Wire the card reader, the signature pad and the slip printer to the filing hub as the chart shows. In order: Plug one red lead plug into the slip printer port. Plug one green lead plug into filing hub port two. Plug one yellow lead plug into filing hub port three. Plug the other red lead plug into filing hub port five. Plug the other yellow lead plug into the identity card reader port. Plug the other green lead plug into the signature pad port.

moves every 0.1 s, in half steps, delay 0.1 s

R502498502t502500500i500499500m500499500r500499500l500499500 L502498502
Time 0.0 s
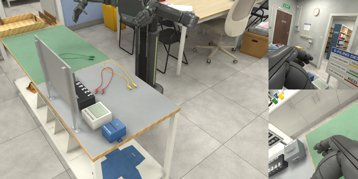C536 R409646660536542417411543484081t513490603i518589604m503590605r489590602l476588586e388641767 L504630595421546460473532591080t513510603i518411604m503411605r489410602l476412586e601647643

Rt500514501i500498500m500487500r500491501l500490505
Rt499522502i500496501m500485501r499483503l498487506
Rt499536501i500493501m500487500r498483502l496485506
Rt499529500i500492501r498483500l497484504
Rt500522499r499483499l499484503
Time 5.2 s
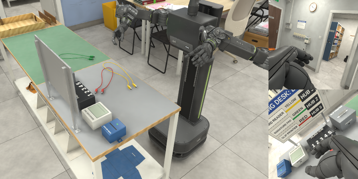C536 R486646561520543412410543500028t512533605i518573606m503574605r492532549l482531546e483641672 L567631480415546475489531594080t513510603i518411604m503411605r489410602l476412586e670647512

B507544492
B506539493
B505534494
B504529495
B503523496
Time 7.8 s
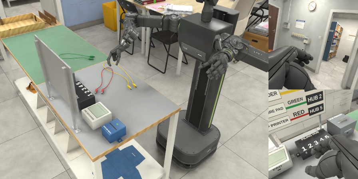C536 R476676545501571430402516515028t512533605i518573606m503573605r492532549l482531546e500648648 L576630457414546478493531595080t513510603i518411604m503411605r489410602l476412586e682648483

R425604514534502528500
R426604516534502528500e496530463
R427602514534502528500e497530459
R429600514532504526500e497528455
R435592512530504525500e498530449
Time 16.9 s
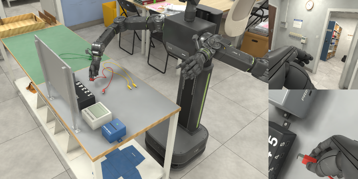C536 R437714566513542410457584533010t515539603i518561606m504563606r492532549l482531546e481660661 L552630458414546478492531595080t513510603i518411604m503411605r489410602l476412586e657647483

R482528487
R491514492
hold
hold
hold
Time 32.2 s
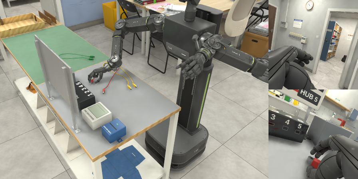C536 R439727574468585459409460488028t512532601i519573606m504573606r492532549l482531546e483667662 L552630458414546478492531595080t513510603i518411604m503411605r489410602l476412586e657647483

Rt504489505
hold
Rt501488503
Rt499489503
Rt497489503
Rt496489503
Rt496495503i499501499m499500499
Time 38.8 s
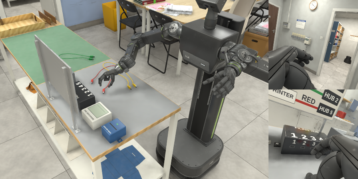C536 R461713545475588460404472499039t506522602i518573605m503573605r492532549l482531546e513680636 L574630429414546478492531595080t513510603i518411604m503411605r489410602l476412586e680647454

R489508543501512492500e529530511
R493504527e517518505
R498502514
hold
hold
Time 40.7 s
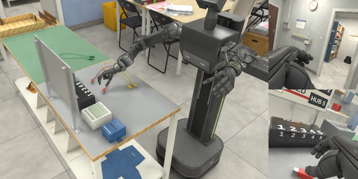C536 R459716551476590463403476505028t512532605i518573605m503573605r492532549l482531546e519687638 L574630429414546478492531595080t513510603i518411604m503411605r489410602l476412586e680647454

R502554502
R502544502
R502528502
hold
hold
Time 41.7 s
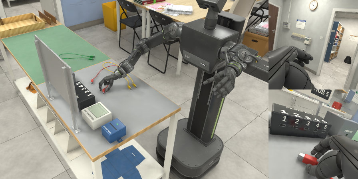C536 R459727552476590463403476506025t514536603i518573605m503573605r492532549l482531546e522692637 L575631429414546478492531595080t513510603i518411604m503411605r489410602l476412586e680647454

Rt502513496i500487500
Ri500493500
Rt501509497i500489499m500495500
Ri500488498m500493500
Rt501508496m500491499
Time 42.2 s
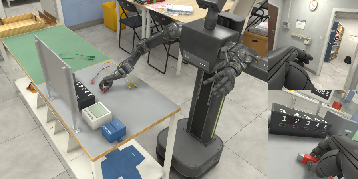C536 R459727552476590463403476506009t515542601i518562606m503563605r492532549l482531546e522692637 L574630429414546478492531595080t513510603i518411604m503411605r489410602l476412586e680647454

R502500500500500500500m500490498
Rt502510495i499490498m500489497
Ri499491498m500489496
hold
hold
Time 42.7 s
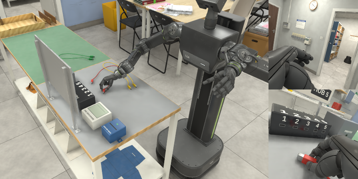C536 R459727552475590463403475506008t516540602i517561606m503560605r492532549l482531546e522692637 L574630429414546478492531595080t513510603i518411604m503411605r489410602l476412586e680647454

hold
R502480500498500498500
R502458498497500495500
R504440490490502486500
R509438485484502475500
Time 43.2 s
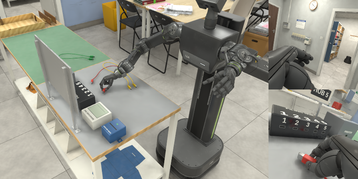C536 R459724551476589462403476506007t517539602i517560606m503558604r492532549l482531546e521691637 L574630429414546478492531595080t513510603i518411604m503411605r489410602l476412586e680647454

R512450480479502466500e477478494
R514462478476502464500
R514472476474500461500
R514474476474500461500
R514476476474500461500
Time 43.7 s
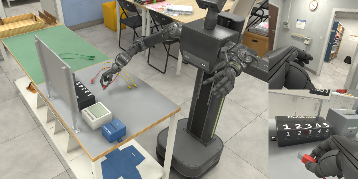C536 R462715547495587450400499509007t517539602i517560606m503557604r492532549l482531546e517687636 L574630429414546478492531595080t513510603i518411604m503411605r489410602l476412586e680647454

R514478476474502461500
R514478476474502459500
R514480476474502459500
R516482474474504459500
R517484472476506462500
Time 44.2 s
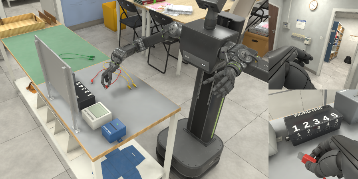C536 R465710541518574435405530507007t517539602i517560606m503557604r492532549l482531546e516688633 L574630429414546478492531595080t513510603i518411604m503411605r489410602l476412586e680647454

R519488471478510462500
R521492469480512462500e493504481
R521494469482516463500e490496486
R519496471483518467500e492498487
R516498476488516472500
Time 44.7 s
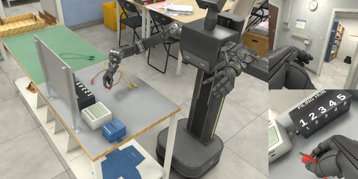C536 R470707534531555423417556507007t517539602i517560606m503557604r492532549l482531546e515689629 L574630429414546478492531595080t513510603i518411604m503411605r489410602l476412586e680647454

R513498482491512480500
R510500491496506487500
R505500497
hold
hold
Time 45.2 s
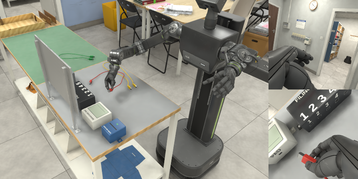C536 R472707530532546417427568510007t517539602i517560606m503557604r492532549l482531546e514690627 L574630429414546478492531595080t513510603i518411604m503411605r489410602l476412586e680647454

hold
hold
B500495500
B500486500
B500476500
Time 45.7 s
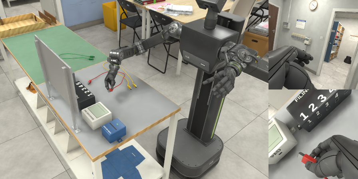C536 R472707530532546417427568510007t517539602i517560606m503557604r492532549l482531546e514690627 L574631429414546478492531595080t513510603i518411604m503411605r489410602l476412586e679647455

B500466500
B500457500
B500450500
B500443500
B500438501
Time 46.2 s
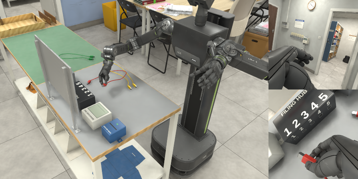C536 R460707546532546417427568510007t517539602i517560606m503557604r492532549l482531546e502690642 L562630444414546478492531595080t513510603i518411604m503411605r489410602l476412586e668647470

B500434501
B500431500
B500429500
B500430500
B500433500
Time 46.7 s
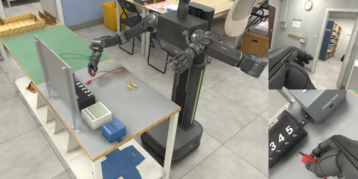C536 R438707573532546417427568510007t517539602i517560606m503557604r492532549l482531546e480690670 L541630472414546478492531595080t513510603i518411604m503411605r489410602l476412586e646647498

B500436500
B500441500
B500447500
B500455500
B500463500
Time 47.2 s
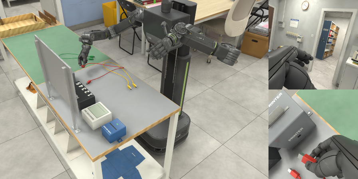C536 R417707599532546417427568509007t517539602i517560606m503557604r492532549l482531546e460690696 L520630498414546477492532595080t513510603i518411604m503411605r489410602l476412586e626647524

B500472500
B500482500
B500492500
hold
hold
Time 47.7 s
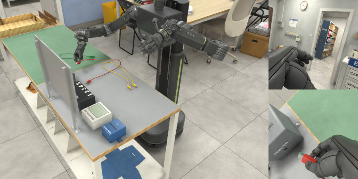C536 R409707610532546417427568509007t517539602i517560606m503557604r492532549l482531546e452690706 L512630509414546477492532595080t513510603i518411604m503411605r489410602l476412586e618648534

hold
hold
hold
hold
hold
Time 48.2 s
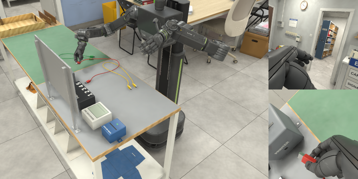C536 R410707609532546417427568510007t517539602i517560606m503557604r492532549l482531546e452690706 L512630508414546478492532595080t513510603i518411604m503411605r489410602l476412586e618647534

hold
hold
R507500497499504496500
R512504490498508489500e497498495
R519506481497514483500e493496493
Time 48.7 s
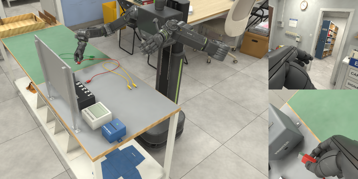C536 R410707609532546417428569510007t517539602i517560606m503557604r492532549l482531546e452690706 L512630508414546478492531595080t513510603i518411604m503411605r489410602l476412586e618647534

R523510473496520477500e496502487
R525512470494524473500e499510480
R526514468495528469500e498510477
R526516466495528469500e496506477
R522518465497528469500e497508471
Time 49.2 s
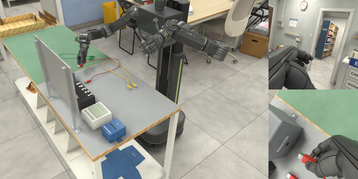C536 R415710603526538411444581518007t517539602i517560606m503557604r492532549l482531546e451691703 L512630508414546477492531595080t513510603i518411604m503411605r489410602l476412586e618647534

R509528459497526471500e501516460
R493538454498524475500
R483540459499516484500
R479534468
R485520481
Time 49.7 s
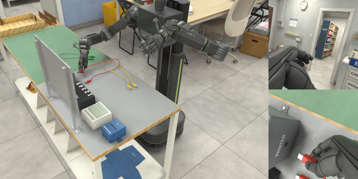C536 R414716594517532407463590524007t517539602i517560606m503557604r492532549l482531546e451694695 L512631508414546478492531595080t513510603i518411604m503411605r489410602l476412586e618647534

R493510493500502500500
hold
hold
hold
R487500494494500497500
R476500488491500494500
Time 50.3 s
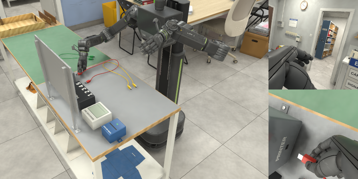C536 R413718592516532407464590525007t517539602i517560606m503557604r492532549l482531546e451695692 L512630508414546478492531595080t513510603i518411604m503411605r489410602l476412586e618647534

R468502483487500494500
R469502481487500494500
R476500484
R484500489
R489498494
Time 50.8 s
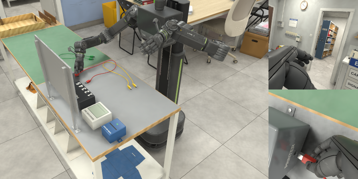C536 R407719588518525405467593518007t517539602i517560606m503557604r492532549l482531546e451695687 L512630508414546478492531595080t513510603i518411604m503411605r489410602l476412586e618647534

R491498494500500500500
R491498494
R491500494
R491498492
R489498492
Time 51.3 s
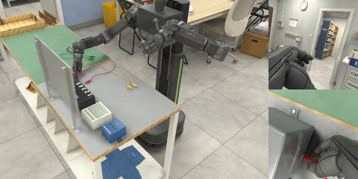C536 R405719587518524405468593517007t517539602i517560606m503557604r492532549l482531546e450695684 L513630508414546478492531595080t513510603i518411604m503411605r489410602l476412586e618647534

hold
hold
R498498500
R502498502
hold
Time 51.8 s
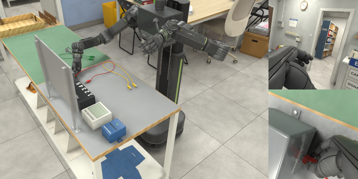C536 R404719586518524405468593518007t516539602i516560606m503557604r492532549l482531546e450695683 L512630508414546478492531595080t513510603i518411604m503411605r489410602l476412586e618647534

hold
hold
Rt496491503i500503500m500506500
Rt493480504i500505500m500510500
Rt490472503i500506500m500510499
Rt496485501i500503500m500507499
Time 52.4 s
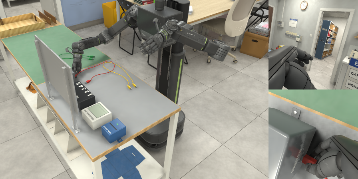C536 R404719586518524405468593517017t514532605i517563606m503562604r492532549l482531546e450695683 L512630508414546478492531595080t513510603i518411604m503411605r489410602l476412586e618647534

Rt502502500i500499500
Rt505511499i500497500m499504501
Rt504511499m499502501
Ri500497500m499500502
Ri500496500m499497502
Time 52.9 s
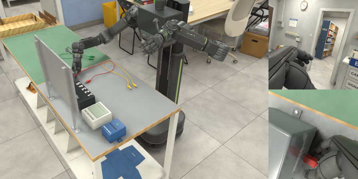C536 R404718586518524405467593517027t513526606i517564606m503566604r492532549l482531546e450695683 L513630508414546478492531595080t513510603i518411604m503411605r489410602l476412586e618647534

Ri500495500m499496501
Rm499495499
Rm500496497
Ri500499499m501500498
Ri500500499m501503500
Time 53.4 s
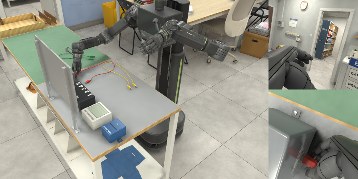C536 R404719586518524405468593518019t514529605i517561606m502560604r492532549l482531546e450695683 L512630508414546478492531595080t513510603i518411604m503411605r489410602l476412586e618647534

Ri500502499m501505501
Ri499502499m501507501
Ri499502500m501508501
R503500505502500498500i500501501
R505502507507498497500i501499501m500504500
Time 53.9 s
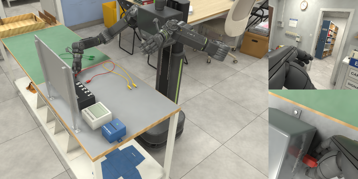C536 R404718586518524405468593518024t514529605i516564605m503566605r492532549l482531546e450695683 L513630508414546478492531595080t513510603i518411604m503411605r489410602l476412586e618647534

R508504512509498497500m499500499
R508504512509498497500m498497498
R507504509507500497500m497495498
Rm497495499
Rm497497500
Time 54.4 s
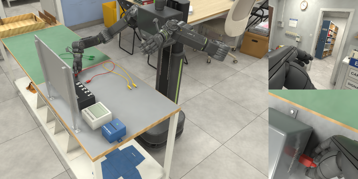C536 R405719587519529406469592522021t514529605i517563606m502562603r492532549l482531546e449694684 L512630508414546478492531595080t513510603i518411604m503411605r489410602l476412586e618647534

Rm499500501
Rm501505503
Rm504509503
R502498502t502517494i501494499m503500502
Rm502492502
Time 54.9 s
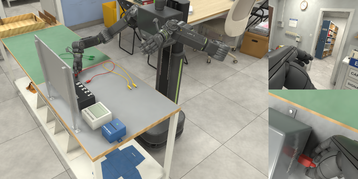C536 R406719587519529406469592523022t514529605i517562606m503564606r492532549l482531546e449694684 L513630508414546478492531595080t513510603i518411604m503411605r489410602l476412586e618647534

Rm501492502
Rt501514493i500493499m500489499
Rt502519490i500490499m500491498
Ri500490498m499492497
Rt502517491m500491495
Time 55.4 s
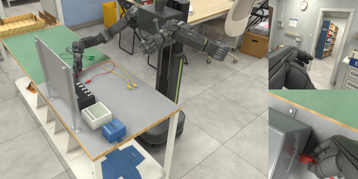C536 R406719587519529406470593523004t515541601i518562606m504553607r492532549l482531546e449694684 L513630508414546478492531595080t513510603i518411604m503411605r489410602l476412586e618647534

Rt502516492i499489498m500489495
Rm501488494
hold
hold
R503496496
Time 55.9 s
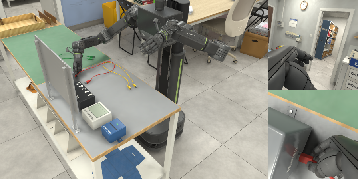C536 R406719587519529406469593523003t515541602i518562606m503551606r492532549l482531546e449694684 L512630508414546478492531595080t513510603i518411604m503411605r489410602l476412586e618647534

R503494492
R502494490
R498496489
R493496491
R489498490
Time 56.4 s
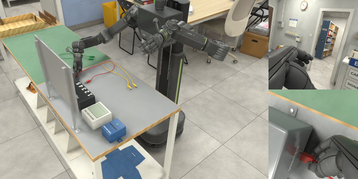C536 R406718587519529406470593523003t515541602i517562606m503551606r492532549l482531546e449694683 L513630508414546478492532595080t513510603i518411604m503411605r489410602l476412586e618647534

R488498488t503516492m501498499
R486498486m501497499
R484498485t504515492m502496498
R483498483m502493497
R484498485m502490497
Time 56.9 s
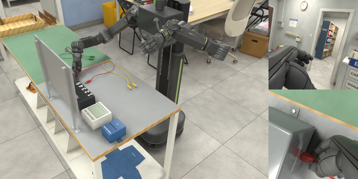C536 R405718585520530407470593523003t514542601i517563606m503553606r492532549l482531546e449693681 L513630509414546477492532595080t513510603i518411604m503411605r489410602l476412586e618647534

Rm501488496
R488498490
R488500488
R488500490
R487502492
R485500493
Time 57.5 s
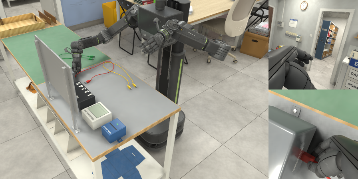C536 R405718585520530407470593523003t514541602i517562606m503551606r492532549l482531546e448693679 L513630509414546477492532595080t513510603i518411604m503411605r489410602l476412586e618647534

hold
hold
R487498492
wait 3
R493498495
R496498499
R502498502
R505498505
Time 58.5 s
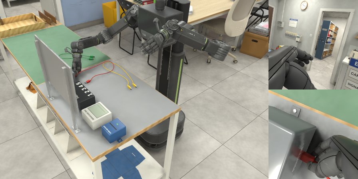C536 R405718585520530407470593523003t515541602i517562606m503551606r492532549l482531546e449693680 L513630508414546477492532595080t513510603i518411604m503411605r489410602l476412586e618647534

R505498505m500499499
Rm500498498
Rt501515492m500497497
Rt500515492m500495496
Rm500493495
Rt499514492m500491495
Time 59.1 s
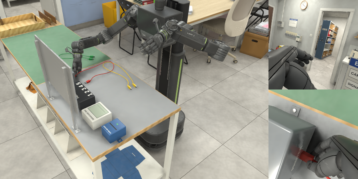C536 R405718585519529406470593523003t516542601i518562607m503553606r492532549l482531546e449694682 L512631508414546478492531595080t513510603i518411604m503411605r489410602l476412586e618647534

Rt493488504i500511500m500510500
Rt491480505i500516499m501511500
Rt490473505i500517499m503510500
Rt498488502i500507499m502512500
Rt504505499i500498500m500513500
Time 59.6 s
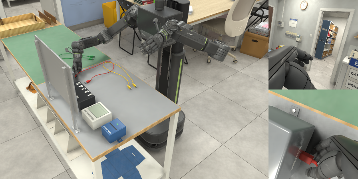C536 R405718586519529406470593523032t508525606i518577606m504562605r492532549l482531546e449694682 L512630508414546478492531595080t513510603i518411604m503411605r489410602l476412586e618648534

Rt506512498i500495500m499509500
Rt504511498i500496500
Rm498504501
Rm497505501
Rm497506501
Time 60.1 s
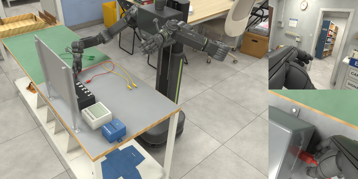C536 R405718586519529406469592523028t512533605i518574606m503572606r492532549l482531546e449694682 L512630508414546478492531595080t513510603i518411604m503411605r489410602l476412586e618647534

Rm497506500
R502502502m498506499
Rm499506498
Rm501506498
R501502504m502506499
R493502517m502507500
R487498530m502507501
R487482544
R494464550m499507502e486476548
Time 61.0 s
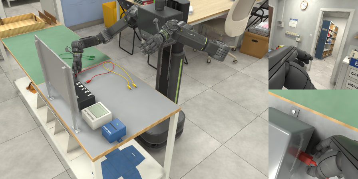C536 R405718587519529406470593523028t512533605i518574606m505574605r492532549l482531546e449693683 L513631508414546478492531595080t513510603i518411604m503411605r489410602l476412586e618647534

R502444547m498502502e479462555
R509436544m498496500e476452557
R510440536500498500500m499494499e478454547
R510454528e484464534
R505472517m500498499
